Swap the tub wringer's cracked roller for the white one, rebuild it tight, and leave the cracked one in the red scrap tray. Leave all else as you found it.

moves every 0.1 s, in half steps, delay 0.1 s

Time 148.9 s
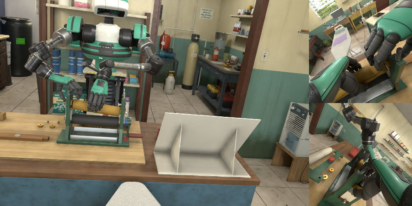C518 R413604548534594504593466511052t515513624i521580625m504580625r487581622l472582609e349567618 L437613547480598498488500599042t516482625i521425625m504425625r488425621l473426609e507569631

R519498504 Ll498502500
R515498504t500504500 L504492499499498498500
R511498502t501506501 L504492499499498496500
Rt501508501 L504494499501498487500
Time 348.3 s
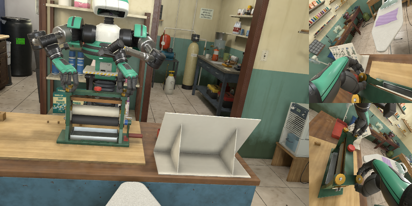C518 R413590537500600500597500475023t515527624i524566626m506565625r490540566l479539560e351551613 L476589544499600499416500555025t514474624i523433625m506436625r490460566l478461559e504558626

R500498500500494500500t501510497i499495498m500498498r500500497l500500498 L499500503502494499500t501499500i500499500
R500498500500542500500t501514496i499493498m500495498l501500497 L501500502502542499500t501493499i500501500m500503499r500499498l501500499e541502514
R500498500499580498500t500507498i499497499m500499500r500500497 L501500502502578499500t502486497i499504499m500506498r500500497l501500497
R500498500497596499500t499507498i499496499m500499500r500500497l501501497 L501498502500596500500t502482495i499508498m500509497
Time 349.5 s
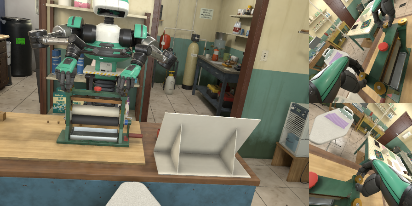C518 R412590537501600500466500406019t513528624i524562625m506563624r490541557l478541552e352549612 L476590544501600500562499579019t518470624i523434625m506438625r490460558l478460552e523559637

R500496500501584502500t502510498i500497499m500497499 L497498502499586503500t497494499i500504499m500503499r500500499
R500496500500574500500t501501500i500501500m500501500r500499501l500499501 L497500502500576500500t499500500i500501500m500499500r500501501l500501501
R498496501500556500500t501500500i500502500l500499501 L495498503500558500500t498501500i499500500m501498500
R499496503501530502500t502499500i500503500m500502500 L493498507501532502500t499502500i499500500m501497501l500500501
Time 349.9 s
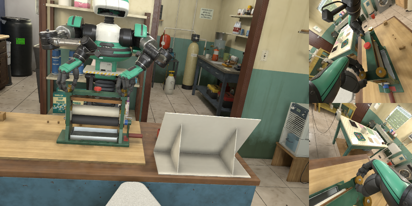C518 R413590536501600499425500434023t512526624i524563625m506565625r490541557l478540552e366548609 L476590543501600499592500539021t518471624i524432625m506438624r490460558l478460553e514555630

Rt502499499i500503500m500502499 Lt500503500i500499500m501496501
Rt502499500i500503500m500503500 Lt501503500i500498500m500497500
Rt501495499i500507500m500506500r500500502l501500502 Lt500506500i500495500m500491500r500500503l500500502
Rt501496500m500505501r500501504l501500503 Lt498505500i500496500m500490499
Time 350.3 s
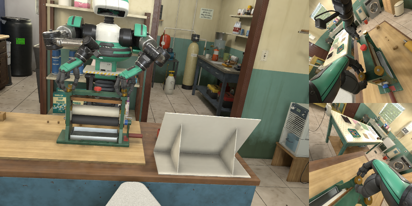C518 R412589537500600500422500437032t514523624i524570625m506570624r490541559l478540553e368548609 L476589544500600500594500534032t518477624i523429625m506430625r490461560l478460554e513555630

Rt501497500i500505500m500504501r500500504l500499503 Lm500494500r500500503l501502503
L499500498t498502500m500499500r500500502l501502503
Rr500500502l500500502 L498500497r500500502l501501503
Rr500500502l501500502 Lm500501500r500500502
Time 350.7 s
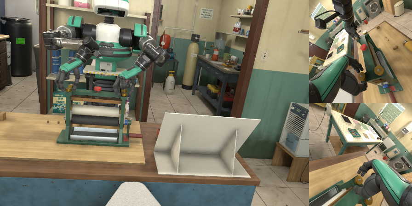C518 R412590537500600500422500437037t515521624i524573625m506573625r490541562l478540556e368548609 L475590543500600500594500534037t516479624i523427625m506426625r490461563l479462558e513555629

Lr500500502
Rr500500502l500500502 Ll500500501
Rr500500502l500500502 Lr500499501
R500500500500496500500 L501500502500496500500r500499501l500499501
R500500500500474500500r500500501e469494501 L501500502500474500500r500499501
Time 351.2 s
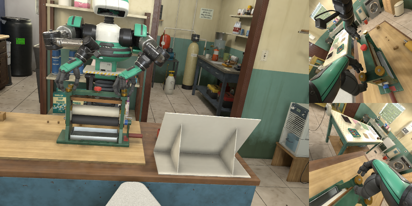C518 R413590537500600500424500436037t515521624i524573625m506573625r490541565l479539559e368548609 L476590544500600500593500536037t515479624i523427625m506427625r490460565l479461559e513555629

R500500500500448500500 L500500500500448500500
R498498501500420500500 L499500503500420500500
R498498501502400499500 L497496502500402500500
R497498502500390500500 L497498502500392500500e542502530
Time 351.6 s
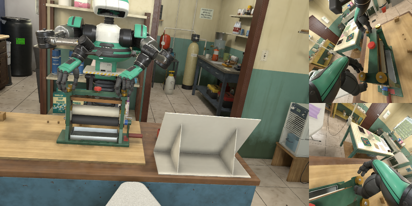C518 R413590537500600501462500408037t515521624i524573625m506573625r490541566l479539559e354548611 L476590544501600500566499575037t515479624i523427625m506427625r490460566l479461559e522560636

R498500501500388500500 L496498501500388500500
R497498499500390500500e436504526 L497500499498388501500
R499500498502390499500 L499500498499388503500
R499500498502390499500 L499500498501390502500
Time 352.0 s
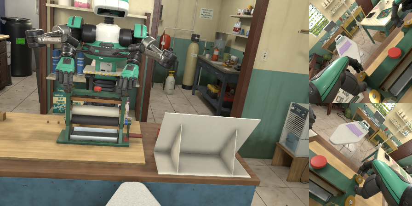C518 R412590537499600501545501411037t515521624i524573625m506573625r490541566l479539559e341549616 L476590544499600500486500599037t515479624i523427625m506427625r490460566l479461559e523559636

R499500498502392499500 L500500500502392499500
R499500498501394497500 L500500500502394499500
R501500497501396497500i500499500m500498500 L500498500502394499500t500499500i500501500m500501500
R502500499499406498500t500501500i500500501m500499500 L500500500502404499500
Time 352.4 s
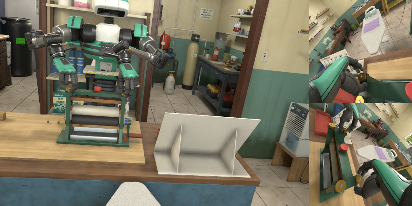C518 R412590537499600500589501455037t515521624i524573625m506572625r490541566l479539559e346552615 L476590543499600499430500572037t515479624i523427625m506427625r490460566l479461559e510558629

R503500501500422500500t501512498i499495499m500494498r500500499l500500499 L498500501502420499500t500489498i500506499m500505499r500500499l500500499e421478469
R501498502500450500500t500503500i500497500m500498500r500500501l500500501 L499500503502450499500t499498500i500503500m500503500r499500500l500500501
Rt501507499i500495499m500496499r499500500l501500500 Lt500493499i500504499m500504499l501500500
Rt502517495i499490498m499491497r500500498l500500498 L502500503502496499500t502482495i499508498m500508497r500500498l500500498
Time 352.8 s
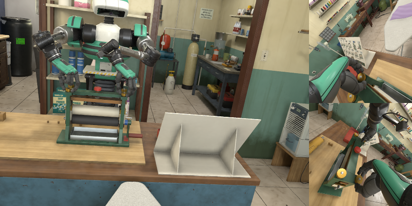C518 R413590537501600500600499491026t515527623i523569625m506568625r490541566l479539560e356550611 L475590543500600499409500541028t515474623i523432625m506431625r490460566l479461560e499555625

Rt503525491i499486496m499487495r500500497l501500497 Lt503473491i499513496m499513495r500500497l501500497
Rt503524491i499488496m499489496r500500497 Lt503474491i499511497
Rt504527489i498485495m500488495r500500497l501501498 Lt503471488i499513496m499512496r500500497l501499497
R503498501501512502500t504529488i498483495m500487495r500500497l500500498 L503498501500510500500t503469487i498515495m500513495
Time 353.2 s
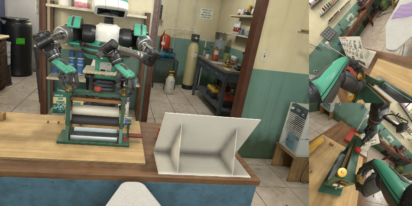C518 R412590537500600500600500490018t515531623i523566624m506563623r490541562l479540556e356550611 L475590544500600500409500541019t515470623i524436624m505435623r490460562l479460555e499555625

R501500502500528500500t504530488i498482495r500500497l500500498 L503498501500526500500m500514495r500500497l500500498
R501500502500548500500t504530487m500486495r500500497l500500498e445504518 L503500501500544500500t504469487r500499497l500500498
R501500502497564499500 L503498501501558502500l500500498
R502500499499574498500r500501497l500501498 L502498499500566500500t502468486i498515495r500499497l500499498
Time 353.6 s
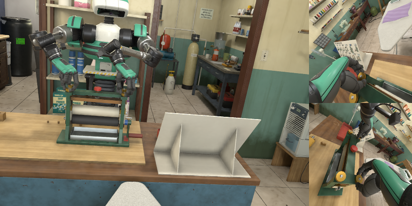C518 R412590537500600500590500457017t513531623i525564625m507563624r490540559l479540553e347551614 L475590544500600500425500567018t520469623i523436624m505437623r490459558l479460553e506557627

R502500499499576498500 L502500499500568500500
R502498499499572498500t507531486l500501498 L501498497500564500500t496469486r500499498l500499499
R502498499499564498500t508531487i497485494r499501499 L499498496500558500500
R502498499499542498500 L498498497500540500500t491471487i498516495m501510496r500499499l500499499
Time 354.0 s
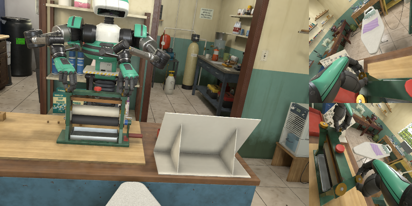C518 R412590537500600500564500423017t513531623i525564625m507563624r490541556l478541551e340550617 L475590544501600500454500589015t524468623i523437624m505438623r490458556l478459552e516559632

R502498499500520500500t508530488i497486495m498487495r499502499l500501499 L502498499500520500500
Rt507529488m498488495 Lt490471487m501511495r500499499
hold
Rt506528488m500489495 Lt488471487i498514495
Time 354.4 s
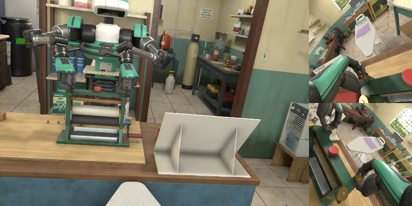C518 R412590537500600500557500418017t515530623i524564625m505562624r489543556l478542551e340550617 L475590544501600500462500592015t524468623i523438624m506438623r490457556l478458551e517559633

Rm500490495
Rt505526490i498486496m500491496 Lt489475489i499511496m500509496
Rt504520494i498490497m500494498 Lt494490497i500505499m500504499
Rt504515496i498492498m501496499 Lt501500500i501500500m500499500
Rt504512497i499494498m501498499 Lt500501500i500499500
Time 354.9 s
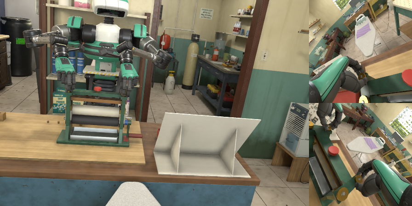C518 R412590537500600500557500418018t515530624i524565625m506562624r489543556l478542550e340550617 L475590544501600500462500592016t524468623i523437625m506438624r490457556l478458551e517559633

Rt503509497i499495498m500499499 L500500500t499501500i500498500m500498500
Rt503508498i499496499 Lt498502500i500498500m500498500
Rt503510498 Lt498504500i500496500m500495500r500500501
Rt503516495i499492498m500495498l500500501 Lt494511501i500492501m500491501r500501502l500501501
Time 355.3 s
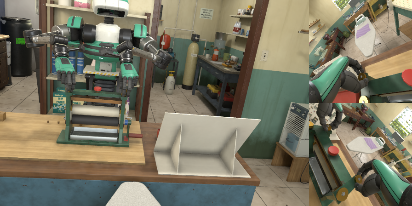C518 R412590537500600500557500418020t516529624i523565625m506563624r489543556l478542551e340550617 L475590544501600500462500593025t524473623i523433625m506433624r490457556l478458551e517559633

Rt504522493i499489497m500493498 Lt493509501m500493501r500502506l501502505
Rt504521493i499490497 Lt494506500m500496501r500501504l500502504
Rt504521493i498489496m500493497l501500500 Lt496501500i500498500m500498501r500501506l501501506
Rt503519494i498490497m500494498 Lr500501505
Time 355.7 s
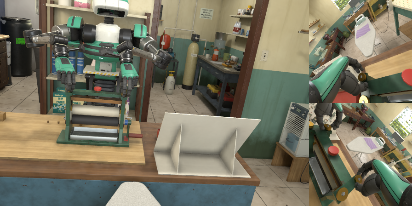C518 R412590537500600500557500418018t516530624i523564625m506562624r489543556l478542551e340550617 L475590544501600500462500593038t517480624i523427626m506427625r490459562l478460556e517559633

R502500499500502500500t503517495 L503500501500502500500l501501503e506494501
R502500499500524500500t503516495i499491497m500495498 L501500502500520500500t499500500e517492508
R503500501500552500500t503515496i499492498m500496499 L500498500501544502500r500500501l500500501
R503498501500572500500t503514496i499493498m500497499e514488493 L503500501501562502500
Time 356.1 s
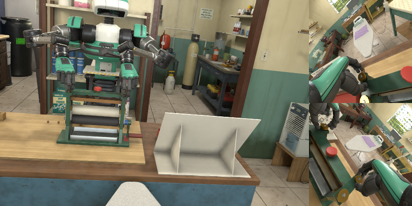C518 R412590537500600500544500410019t515529624i523564625m506562624r489543556l478542551e340549617 L475590544501600500475500597039t515480624i523426625m506426625r490460565l479461559e520558634

R503498501500576500500t503513497 L504500499498568501500
R502498499500578500500t504512497i499494498 L502500499498568501500
R502500499497578499500t505511497e544490480 L500500500498566501500
R502498499497578499500t507511497i499495499 L502500499498548501500
